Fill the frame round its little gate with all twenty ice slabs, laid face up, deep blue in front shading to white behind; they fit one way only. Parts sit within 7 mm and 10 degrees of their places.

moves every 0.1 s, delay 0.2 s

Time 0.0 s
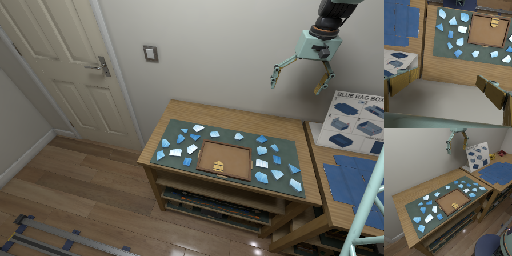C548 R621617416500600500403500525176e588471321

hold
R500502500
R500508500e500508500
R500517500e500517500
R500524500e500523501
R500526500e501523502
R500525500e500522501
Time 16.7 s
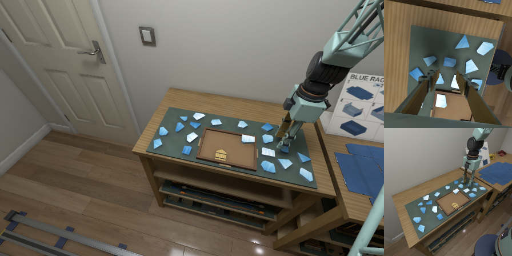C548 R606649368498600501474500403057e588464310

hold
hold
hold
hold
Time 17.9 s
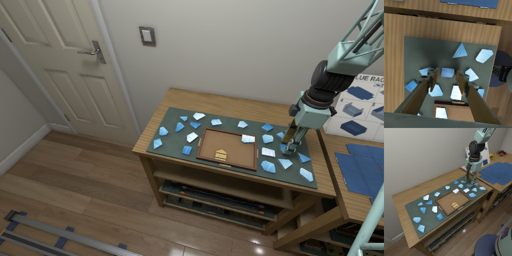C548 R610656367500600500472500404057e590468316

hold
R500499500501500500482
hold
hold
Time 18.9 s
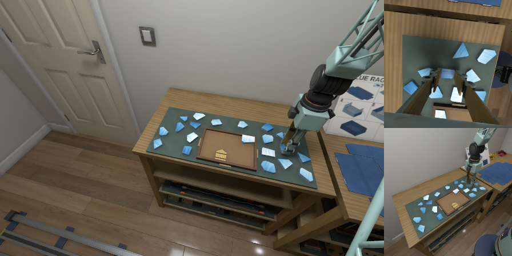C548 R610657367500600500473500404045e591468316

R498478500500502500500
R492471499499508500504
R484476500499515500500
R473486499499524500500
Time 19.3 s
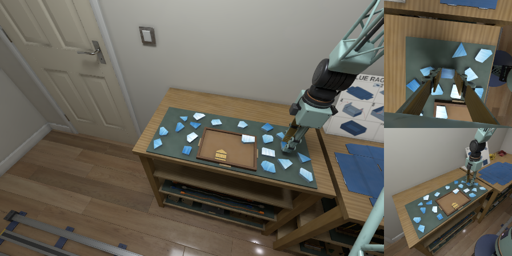C548 R609650367500600501468501405045e588464310

R466495498500531501500
R463500498500535501500
R462500497500536501500
R462500498500535502500
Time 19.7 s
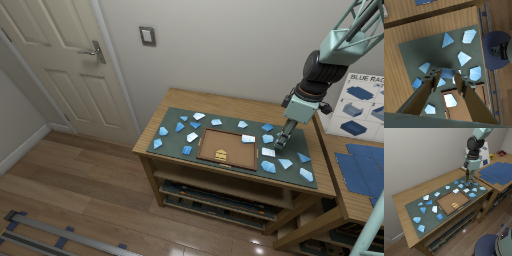C548 R594646366501600500427501431045e579461307

R463500497500534502500
R463500497500534502500
R463500498500534502500
R464501498500534502500
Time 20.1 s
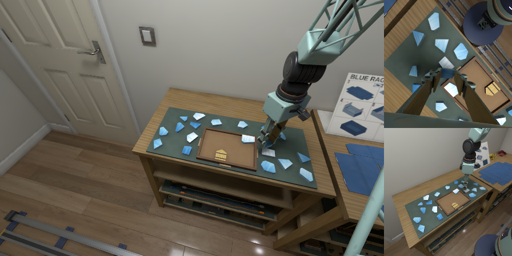C548 R581646365501600500405501469045e570459307

R464501498500534502500
R464501498500534502500
R464501498500534502500
R464501498500534502500
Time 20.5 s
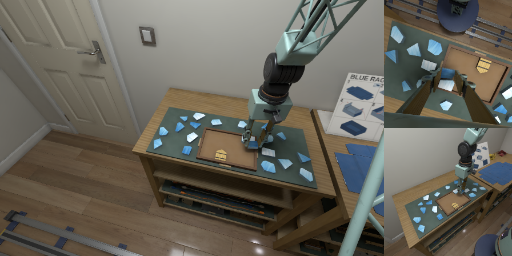C548 R566647364502600500402501519045e561459307

R464501498500534502500
R464502498500534502500
R464503497500534502500
R464504497500534502500
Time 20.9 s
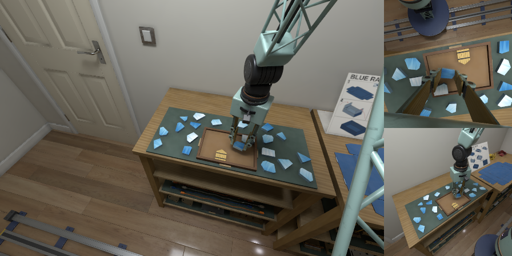C548 R549647363501600500427501568045e552459307

R463504498500534502500
R463503498500533502500
R464503498500533502500
R464503498500534502500
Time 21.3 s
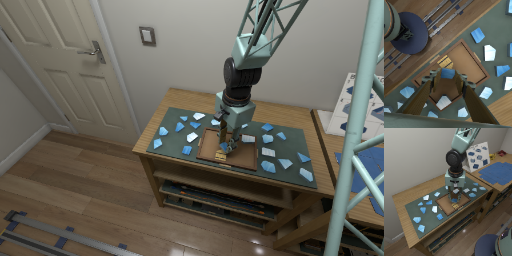C548 R536648363501600500463500593045e543460307

R463502498500535502500
R465501498500532502500
R474500499500524501500
R485501499500515502500
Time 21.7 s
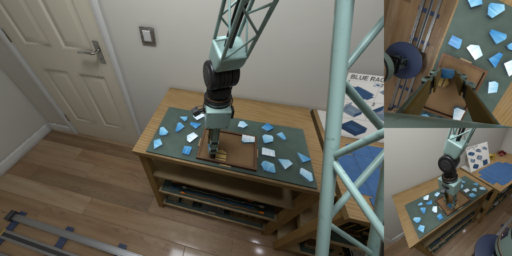C548 R521649362501600500511500599045e534461307

R493503499
R498504500
hold
hold
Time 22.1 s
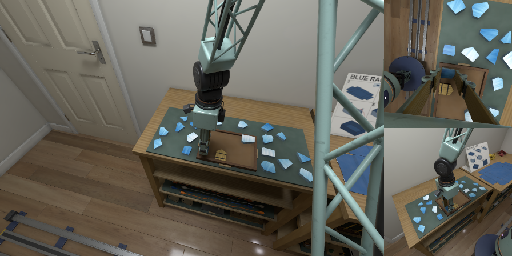C548 R516650361500600500524500597045e532461308

hold
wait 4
R500502500
R500504500
R499510500
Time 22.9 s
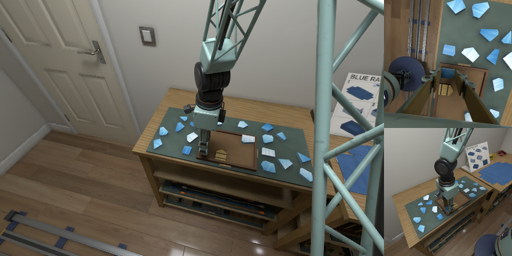C548 R516650361500600500524500597045e532462308

R499513499
R498512499
R498505499
R498501500
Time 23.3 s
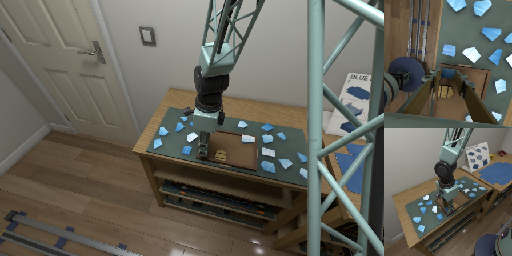C548 R516655361500600500524500597045e531464312

R499500500
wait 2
R500500500500500500510
R499500500500500500506
hold
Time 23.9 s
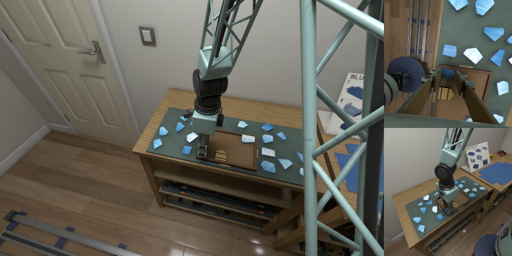C548 R516655361500600500524500597045e530464312

R500500500
R501496500
R500489500
R505482501500498500495
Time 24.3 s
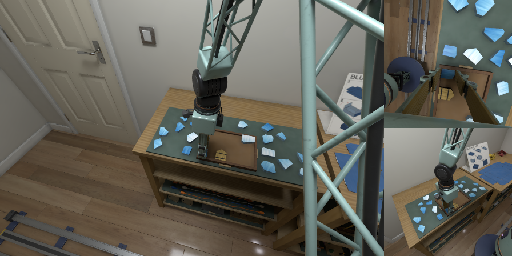C548 R515655361500600500524500597051e530464312

R514479504500492500500
R528483508499484500500
R542492512499476500500
R552499515500471500500
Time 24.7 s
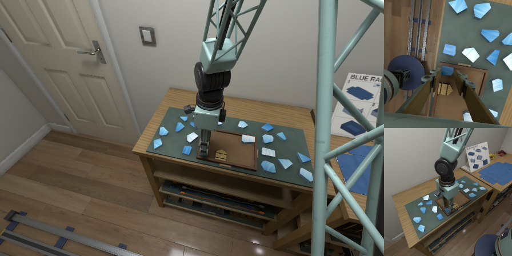C548 R519648362500600501516499599047e536460306

R554501515500470499500
R553500515500469499500
R553501515500469498500
R554501515501470498500
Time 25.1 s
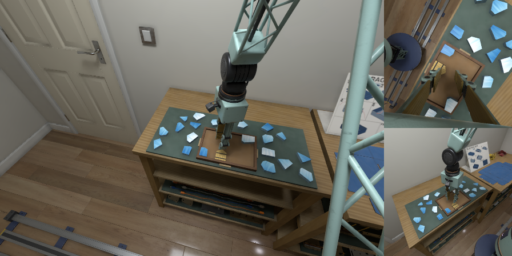C548 R540647368498600500475500597047e549460310

R554501515501470498500
R555501516501469497500
R555502515501468497500
R556503515501468497500
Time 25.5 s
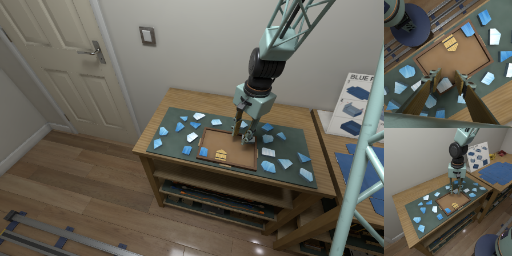C548 R565647375498600499431499572047e563462313

R556504516501468498500
R556504516501468498500
R556504515501469497500
R554504515501470497500
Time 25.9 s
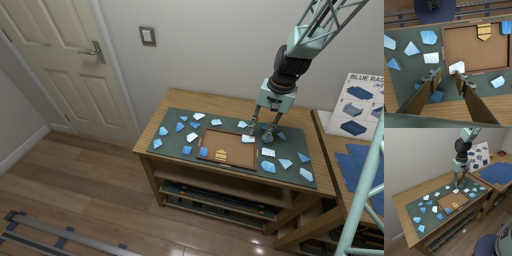C548 R588648382497600500406498533047e576466317

R551503515501471497500
R541503512501477498500
R527501508501485498500
R514501504500492497500
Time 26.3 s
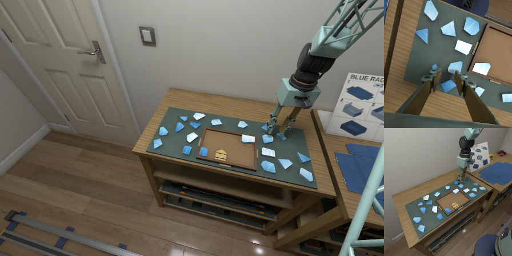C548 R607649387498600500400498496047e588471320

hold
hold
hold
hold
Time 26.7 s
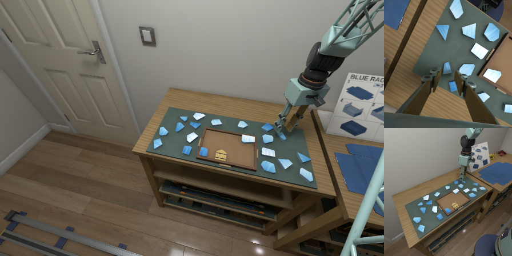C548 R613649388499600499401499485047e589472321

hold
hold
R500510500
R501519500500501500500
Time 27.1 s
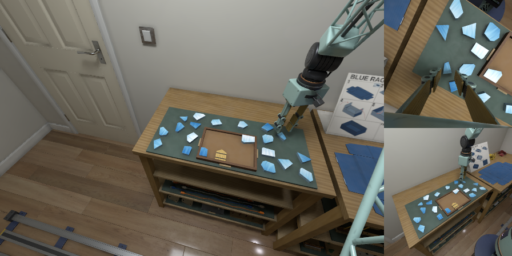C548 R612649388500600500401500486047e589471321

R501522500
R500515500
R500508500501500500500
R500503500
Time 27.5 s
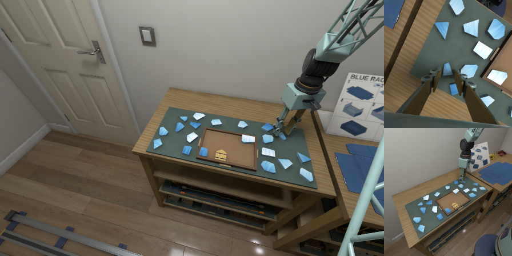C548 R613656388500600499401500487047e590475325

hold
hold
hold
R500500500500500500482
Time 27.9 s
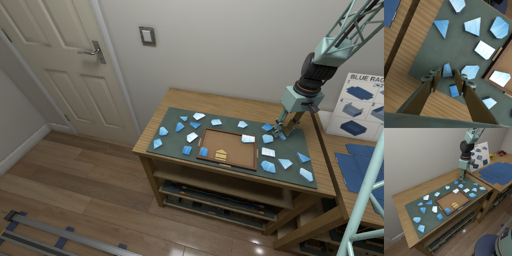C548 R613658388500600500401500487047e591476325

hold
hold
hold
hold
hold
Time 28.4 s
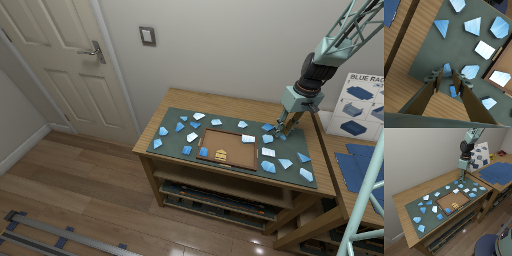C548 R613658388500600500401500487034e591476325

R500500500500500500493
R500500500500500500504
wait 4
R500488500
R498477500
R490471498500503500500
R478478497499506500500
R458486494499510500500
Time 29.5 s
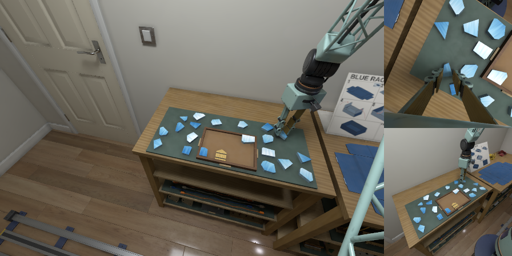C547 R612651388500600501401500487034e588471321

R441495492499514500500
R432500491500517501500
R429501491500518502500
R429500490500518502500
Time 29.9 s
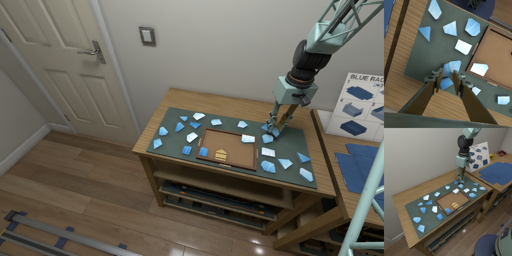C548 R593647386502600500400502504034e574466317

R429500490499518503500
R429503489499518503500
R429505490499518503500
R429506490500518503500
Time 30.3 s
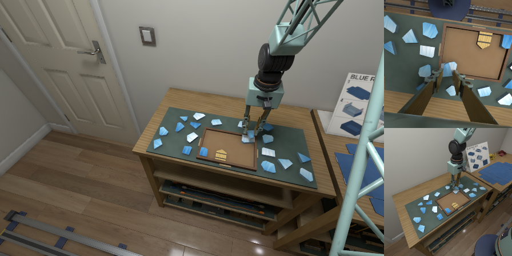C548 R564647382503600501405502531034e557464316

R430505491500517503500
R436505491500516503500
R445504492499514503500
R461502495499510504500
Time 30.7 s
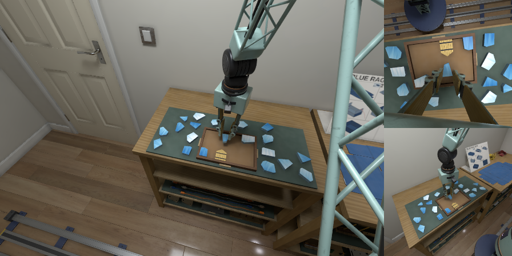C548 R534649378503600501416502554034e540464315

R475501497499506503500
R489502499
R497504500
hold
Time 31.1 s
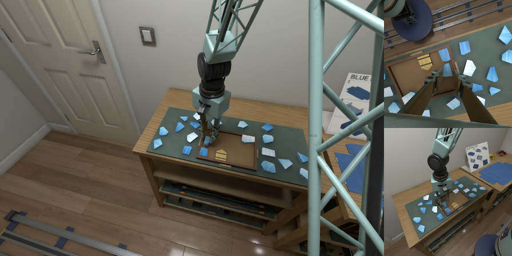C548 R519650375502600500423501564034e534465315

hold
hold
hold
hold
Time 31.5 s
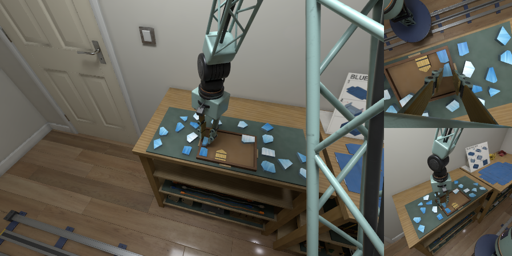C548 R519651375500600500423500564034e534466315

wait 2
R500502500
R499504500
R499510500
R500514500
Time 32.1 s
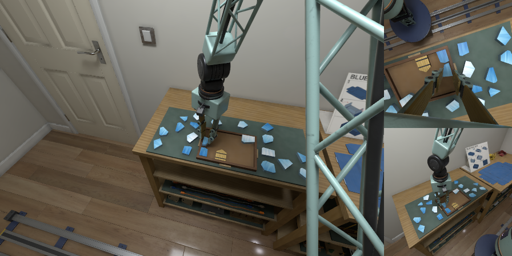C548 R519651375500600500423501564034e534466316

R499512500
R497505499
hold
hold
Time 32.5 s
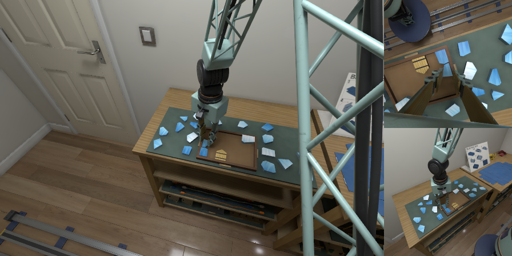C548 R519656375500600499423501564034e533468319

R500500500500500501500
hold
hold
R500500500500500500510
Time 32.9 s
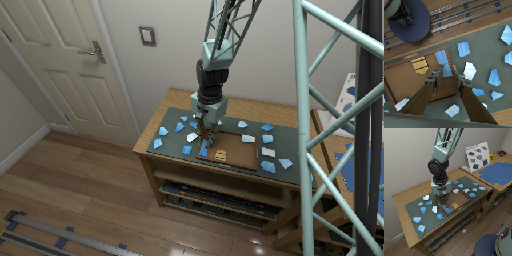C548 R519656375500600500423500564034e533468319

R500500500500500500505
hold
hold
R500499500
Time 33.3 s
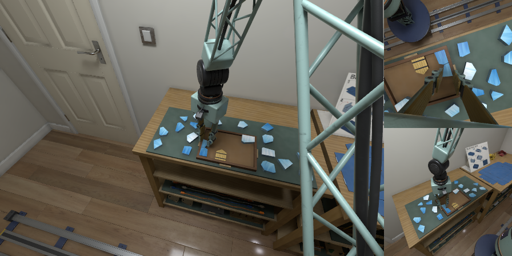C548 R519656375500600500423500564039e533468319

R500493500
R499485500500501500518
R495479498500507500500
R490480495500516500500
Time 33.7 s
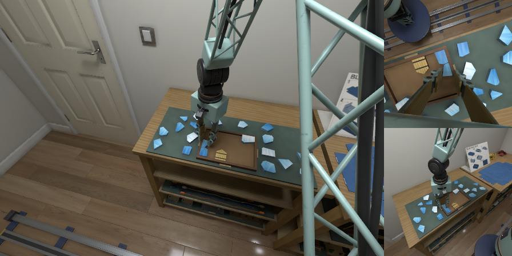C548 R518651375500600500424500566040e533467317

R484487492500526500500
R480496490500533500500
R477501489499537500500
R477502488499537500500
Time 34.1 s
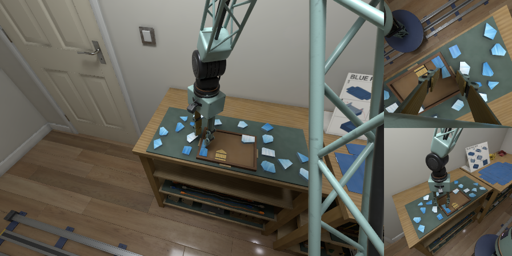C548 R512647372500600501450499587057e531463310

R478503489500537500500
R478505488500537501500
R478506488500537501500
R482504491500530501500
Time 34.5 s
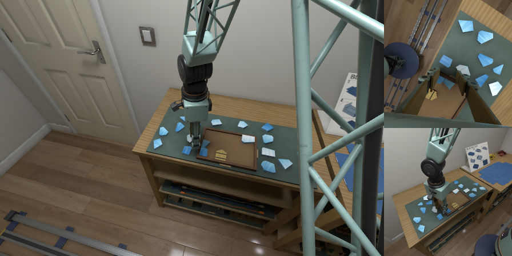C548 R503648367501600501502499600057e525463309

R487502495500519501500
R494500498499509502500
hold
hold
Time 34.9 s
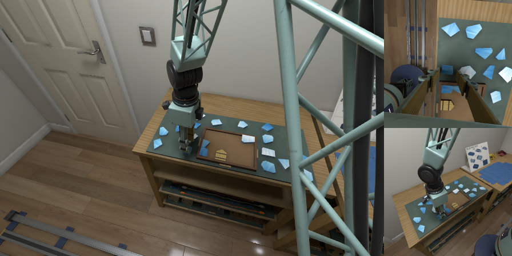C548 R497649365500600500534500594057e521464308

R500500500500500500500
hold
hold
hold
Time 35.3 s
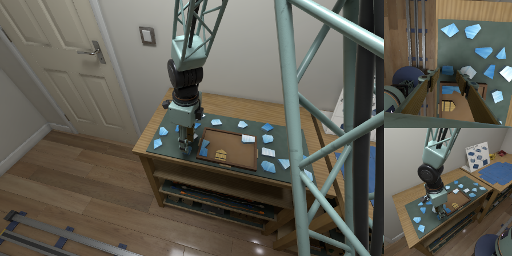C548 R497649365500600500534500594057e521464308

R500510500
R500519500
R500522500
R500515500
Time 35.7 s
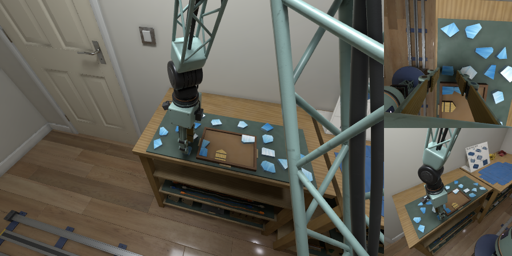C548 R497653365500600500534500594057e520466311

R500508500
hold
hold
R500499500500500500483
